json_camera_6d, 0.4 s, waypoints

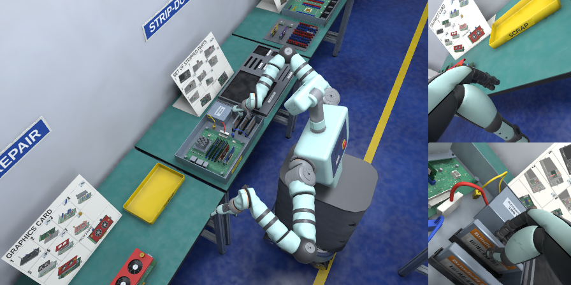R 127 -132 1890, 6 59 81, -87 -37 33, 4, tips 13 31 104, 18 48 105, 4 48 105. L 44 320 1502, 6 59 80, 100 -7 -3, 81, tips 13 10 103, 18 -89 104, 3 -90 105. Base. Camera 1511, -6 -59 -80
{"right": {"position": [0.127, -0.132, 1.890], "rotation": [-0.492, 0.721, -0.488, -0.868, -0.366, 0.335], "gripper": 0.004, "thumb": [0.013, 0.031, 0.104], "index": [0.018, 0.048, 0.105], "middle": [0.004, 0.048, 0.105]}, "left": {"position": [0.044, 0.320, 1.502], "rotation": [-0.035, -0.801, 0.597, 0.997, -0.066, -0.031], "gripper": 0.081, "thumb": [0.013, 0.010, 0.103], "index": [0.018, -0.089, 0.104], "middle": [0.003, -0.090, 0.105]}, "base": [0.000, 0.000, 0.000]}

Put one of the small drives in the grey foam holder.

{"right": {"position": [0.128, -0.136, 1.885], "rotation": [-0.492, 0.721, -0.488, -0.868, -0.366, 0.335], "gripper": 0.000, "thumb": [0.015, 0.053, 0.095], "index": [0.017, 0.035, 0.099], "middle": [0.004, 0.040, 0.102]}, "left": {"position": [0.045, 0.320, 1.502], "rotation": [-0.035, -0.802, 0.597, 0.997, -0.066, -0.031], "gripper": 0.081, "thumb": [0.013, 0.010, 0.103], "index": [0.018, -0.089, 0.104], "middle": [0.003, -0.090, 0.105]}, "base": [0.000, 0.000, 0.000]}
